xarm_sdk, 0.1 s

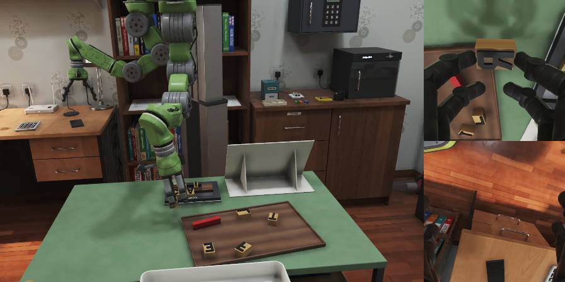R 360 -387 207, 10 8 -99, 99 -13 9, 126, tips 18 -74 147, 18 74 147, -18 74 147, -18 -74 147. L 296 574 78, -18 10 -98, -40 -91 -2, 36, tips 18 27 147, 18 -25 147, -18 -17 145, -18 18 145. Base. Camera 708 1471 619, -48 -81 -35, -85 52 -2
right.set_servo_cartesian([360.4, -386.6, 206.8, 175.0, -5.1, 83.0])
right.set_gripper_position(850)
right.move_thumb(18.4, -73.8, 146.7)
right.move_index(18.4, 73.6, 146.7)
right.move_middle(-18.4, 73.6, 146.7)
right.move_ring(-18.4, -73.6, 146.7)
left.set_servo_cartesian([295.9, 573.9, 77.5, -179.1, 11.6, -23.6])
left.set_gripper_position(243)
left.move_thumb(18.4, 26.6, 146.9)
left.move_index(18.4, -25.5, 147.1)
left.move_middle(-18.4, -17.4, 145.1)
left.move_ring(-18.4, 18.4, 145.2)
base.move(0.0, 0.0, 0.0)

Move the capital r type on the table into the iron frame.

right.set_servo_cartesian([360.1, -387.0, 206.7, 175.0, -5.2, 83.0])
left.set_servo_cartesian([242.1, 540.8, 86.1, -180.0, 12.0, -24.3])
left.set_gripper_position(141)
left.move_thumb(18.4, 22.7, 145.9)
left.move_index(18.4, -20.0, 145.8)
left.move_middle(-18.4, -20.4, 146.1)
left.move_ring(-18.4, 22.4, 146.2)
